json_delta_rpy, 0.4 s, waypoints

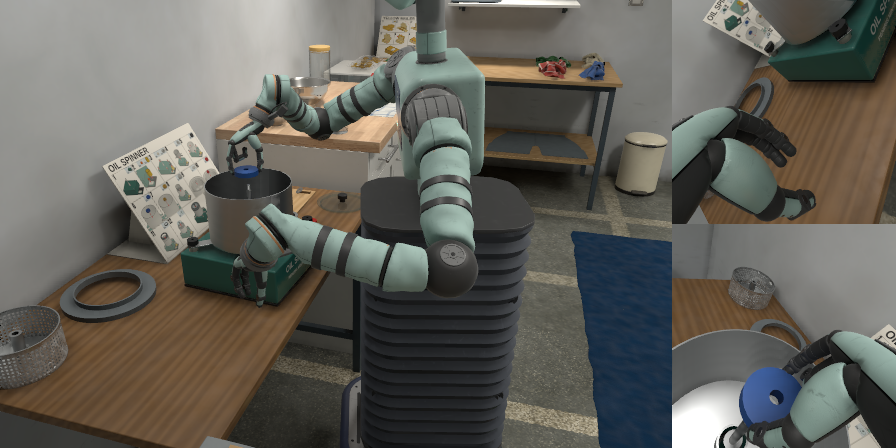R 450 0 1026, -12 28 -95, 96 27 -4, 32, tips 13 9 104, 13 71 105, 5 37 53. L 379 378 910, 0 0 -100, -71 71 0, 33, tips 12 -17 105, 20 -62 105, 5 -62 105. Base. Camera 178 1286 1501, 4 -90 -43, -100 -4 -1

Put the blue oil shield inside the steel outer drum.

{"right": {"position": {"x": -3.4, "y": 5.0, "z": -70.7}, "rotation": {"roll": -0.1, "pitch": 0.7, "yaw": 0.1}, "grip": 0.22, "thumb": {"thumb_x": 2.0, "thumb_y": 9.0, "thumb_z": 0.0}, "index": {"index_x": 0.3, "index_y": -9.4, "index_z": -0.6}, "middle": {"middle_x": 0.0, "middle_y": 1.0, "middle_z": -1.0}}, "left": {"position": {"x": -0.2, "y": -0.9, "z": 0.4}, "rotation": {"roll": 0.1, "pitch": -0.1, "yaw": 0.0}, "thumb": {"thumb_x": 0.0, "thumb_y": 0.5, "thumb_z": 0.0}, "middle": {"middle_x": 0.0, "middle_y": 0.1, "middle_z": 0.0}}, "base": {"forward": 0.0, "left": -0.1, "turn_left": 0.0}}
